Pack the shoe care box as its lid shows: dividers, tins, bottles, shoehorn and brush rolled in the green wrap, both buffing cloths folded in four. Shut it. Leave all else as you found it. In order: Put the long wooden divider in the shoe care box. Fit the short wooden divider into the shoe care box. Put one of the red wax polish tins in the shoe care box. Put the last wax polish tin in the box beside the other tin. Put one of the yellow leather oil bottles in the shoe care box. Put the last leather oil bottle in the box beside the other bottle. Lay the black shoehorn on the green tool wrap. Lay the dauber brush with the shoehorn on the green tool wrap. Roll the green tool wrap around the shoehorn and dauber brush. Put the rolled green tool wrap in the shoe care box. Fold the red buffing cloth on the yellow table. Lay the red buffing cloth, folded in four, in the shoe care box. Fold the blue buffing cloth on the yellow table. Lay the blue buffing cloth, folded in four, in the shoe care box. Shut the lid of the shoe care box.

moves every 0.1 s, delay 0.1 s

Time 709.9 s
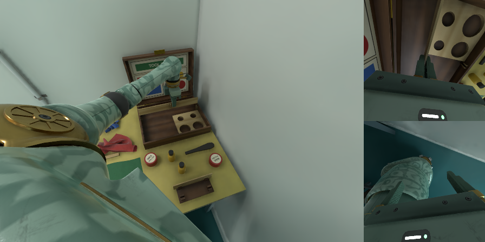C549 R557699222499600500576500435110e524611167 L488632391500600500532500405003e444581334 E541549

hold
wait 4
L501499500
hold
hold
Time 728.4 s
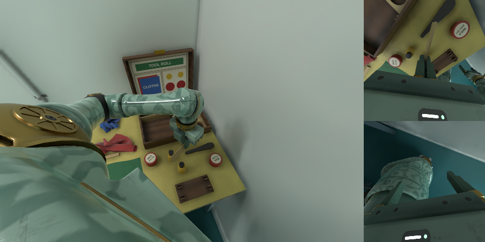C549 R557699222499600500576500435110e524611167 L503621325500600499579499439003e432580331 E541549

L493499525501484500500
L493499525500483500500
L493500525500483500500
L492500525500484500500
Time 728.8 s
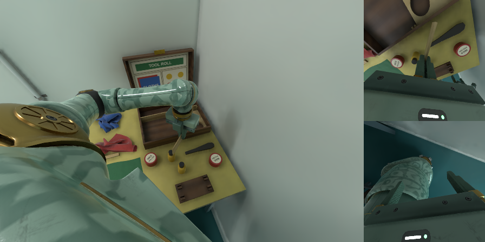C549 R557699222499600500576500435110e524611167 L500621335500600500592500461003e428577332 E541549

L492499525501484500500
L492499525501483500500e496497500
L493500525500483500500e497498500
L493500525500483500500e498497500
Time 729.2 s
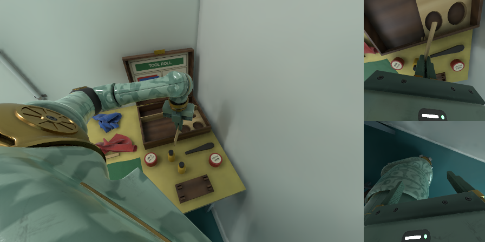C549 R557699222499600500576500435110e524611167 L496621346500600500599500484003e425574332 E541549

L493499526501483500500
L492500525501484500500
L492501525501484500500
L492502526500483500500
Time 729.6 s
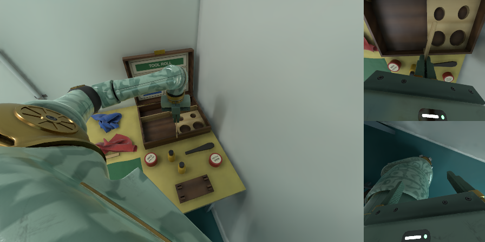C549 R557699222499600500576500435110e524611167 L493622357501600500600499509003e425573332 E541549

L492507527500484500500
L492513526501487500500
L493518520501491501500
L496520512501495500500
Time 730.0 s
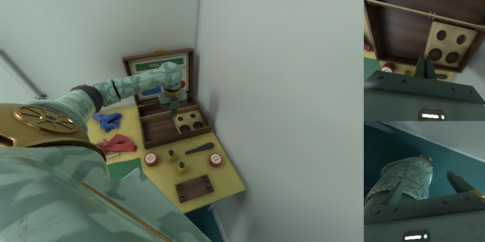C549 R557699222499600500576500435110e524611167 L489626368500600500595500530003e425573332 E541549

L499517505
L500511501
L500505500
hold
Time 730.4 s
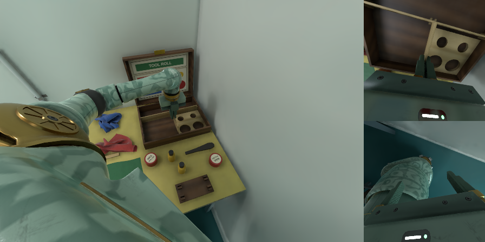C549 R557699222499600500576500435110e524611167 L489632370500600500594500533003e427576331 E541549

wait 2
L500500499
L501501499
L501502500
L501502500
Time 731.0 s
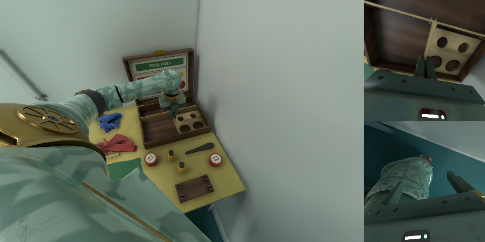C549 R557699222499600500576500435110e524611167 L489633370500600500595500533003e427577331 E541549

L501502500
L500503500
L500502500
L500501500
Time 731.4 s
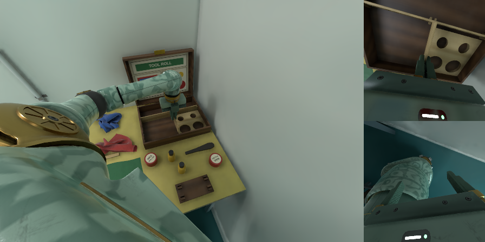C549 R557699222499600500576500435110e524611167 L489634370500600500594500533003e427577331 E541549

L500501500
L500502500
L500502500
hold
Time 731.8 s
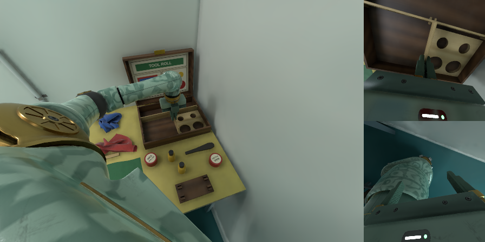C549 R557699222499600500576500435110e524611167 L489635370500600500595499533003e428578331 E541549

L500501500
L500502500
hold
L500501499
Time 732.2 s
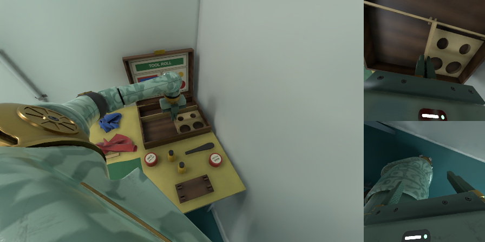C549 R557699222499600500576500435110e524611167 L489636371500600500595500533003e428578331 E541549

L500501499
L500501499
L500501500
L500502500
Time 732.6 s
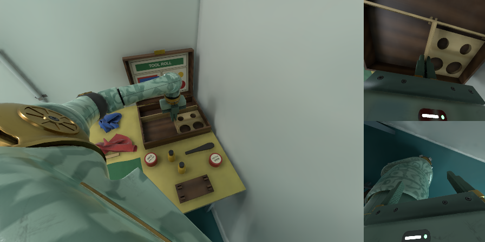C549 R557699222499600500576500435110e524611167 L489636370500600500595500533003e428578331 E541549

hold
L500501500
L500501500
L500502499
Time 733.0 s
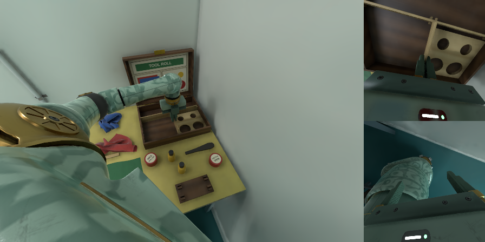C549 R557699222499600500576500435110e524611167 L489637371500600500594499533003e428579330 E541549

hold
L500501500
L500502500
L500503500e502505498
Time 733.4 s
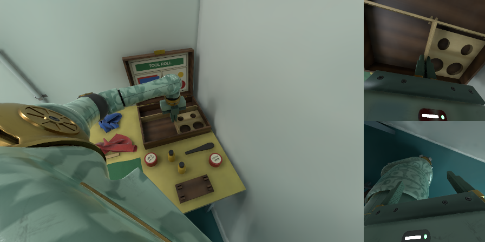C549 R557699222499600500576500435110e524611167 L489638370500600500595499533003e428579330 E541549

L500503500
L499503500
L500503500
L500504499
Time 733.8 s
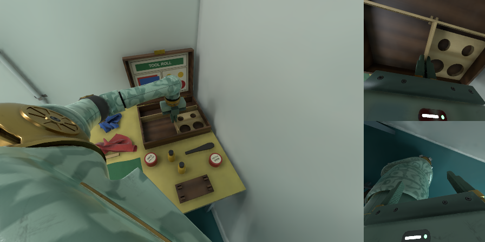C549 R557699222499600500576500435110e524611167 L489639371500600500595500533003e429580330 E541549

L500504499
L500503500
L500503500
L500503500
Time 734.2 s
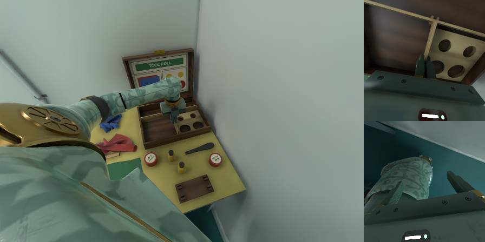C549 R557699222499600500576500435110e524611167 L489641371500600500594500533003e429581329 E541549

L500503499
L500503499
L500503500
L500503500
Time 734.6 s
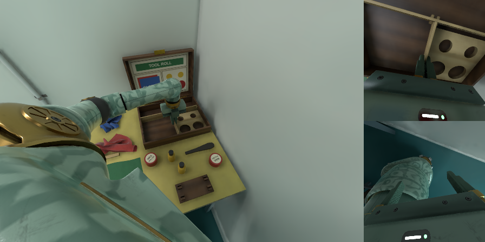C549 R557699222499600500576500435110e524611167 L489643370501600500595499533003e429582329 E541549

L499503500
L499504500
L500504500
L500503499
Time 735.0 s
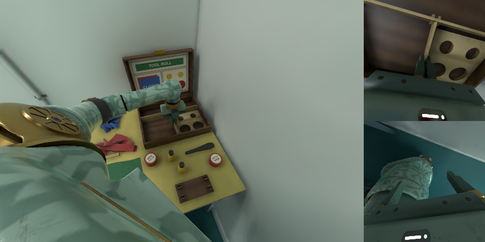C549 R557699222499600500576500435110e524611167 L489644371500600500594500533003e430582329 E541549

L500502499
L500502500
hold
L500501500
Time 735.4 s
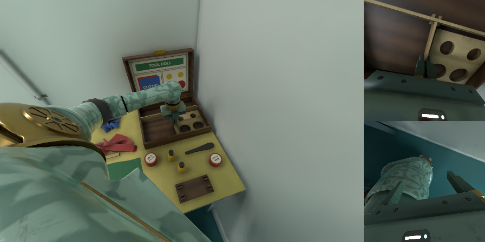C549 R557699222499600500576500435110e524611167 L489646370500600500595500533003e430583328 E541549

hold
L500501499
hold
L500501500
L500501500
